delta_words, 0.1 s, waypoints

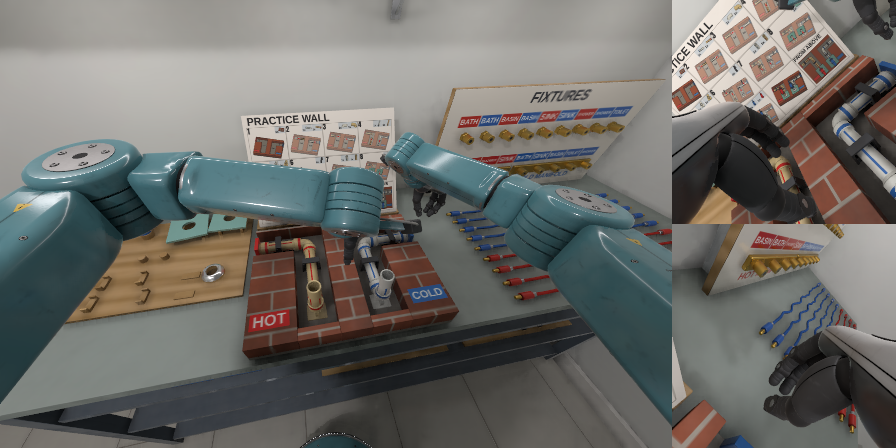R 251 411 491, 3 100 -1, 96 -2 28, 11, tips 16 34 124, 24 60 125, 7 60 125. L 16 351 315, 0 100 3, 18 3 -98, 62, tips 15 -8 124, 21 -87 126, 4 -83 125. Base. Head 0 43. Camera 508, 0 68 73, 100 0 0

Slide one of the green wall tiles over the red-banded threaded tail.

R up 1 tipaway 0 open 1t500500500i500500500m500499500 L left 104 up 12 away 61 tipaway 0 open 34t501528494i500472493m500468494 B500500500
